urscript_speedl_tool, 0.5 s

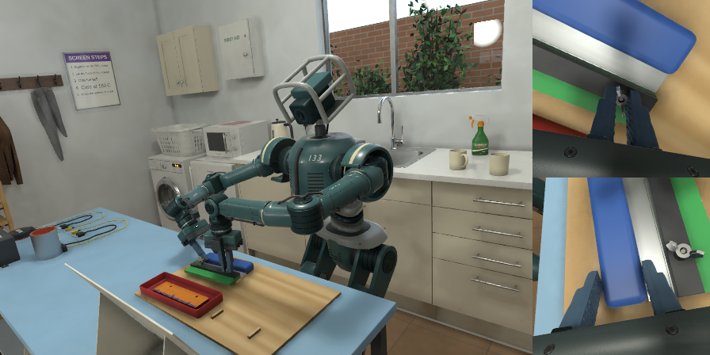R -259 557 1188, 52 77 -36, -58 0 -82, 45. L -186 548 1059, 0 100 0, 92 0 -38, 12. Base. Camera 599, -3 25 97, 99 11 0

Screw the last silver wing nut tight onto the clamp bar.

speedl(in_tool([0.001, 0.000, -0.002, 0.00, 0.00, 0.00]), a=5) # right
rq_move(119) # right
speedl(in_tool([0.000, 0.000, -0.002, 0.00, 0.00, -0.01]), a=5) # left
rq_move(185) # left
set_base([0.000, 0.000, 0.000])
